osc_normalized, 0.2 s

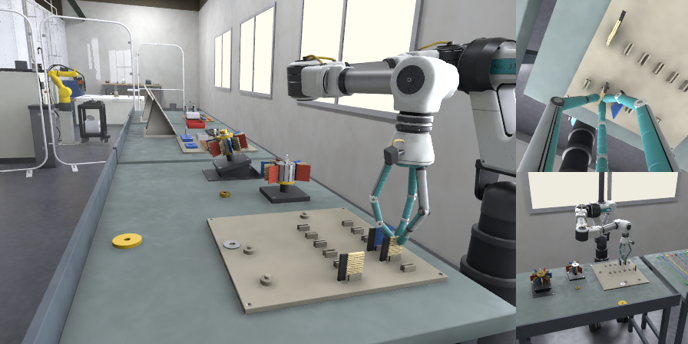R 391 42 899, 0 0 -100, -10 -100 0, 4, tips 0 -12 200, 6 4 200, -5 4 200. Base. Camera 884 510 1179, -38 -89 -25, -92 38 4

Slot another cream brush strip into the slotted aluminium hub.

[0.003, 0.000, 0.017, 0.000, 0.000, 0.000, 0.93, 0.000, 0.070, -0.031, -0.089, -0.049, -0.045, 0.091, -0.049, -0.047, 0.000, 0.000, 0.000]
